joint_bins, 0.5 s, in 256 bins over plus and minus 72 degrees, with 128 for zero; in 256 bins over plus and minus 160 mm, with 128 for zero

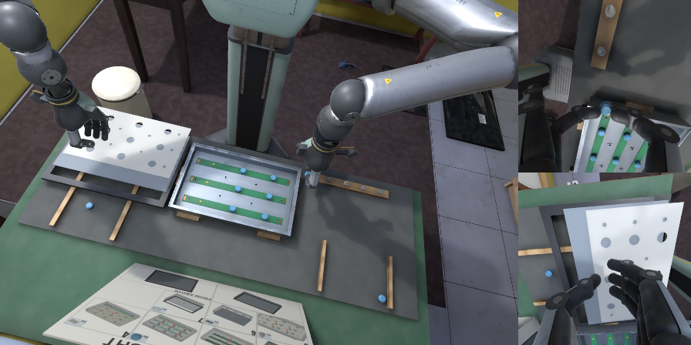R joints 112 60 -125 117 -71 2 -36, 450 -330 947, 1 0 -100, -100 0 -1, 10, tips 0 -15 145, 23 13 146, 0 13 146, -23 13 146. L joints 102 52 -121 131 -69 -9 -4, 377 240 907, 1 0 -100, 99 17 1, 12, tips 0 17 129, 23 -92 138, 0 -12 131, -23 -89 139. Torso joints 772. Base. Camera 791 114 1608, -48 -1 -88, -21 97 11

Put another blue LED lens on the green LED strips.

128 128 128 128 128 128 128 21 128 128 128 128 128 128 128 128 128 128 128 128 129 105 132 117 130 137 96 0 128 128 128 128 128 128 128 128 128 128 131 130 128 128 128 128
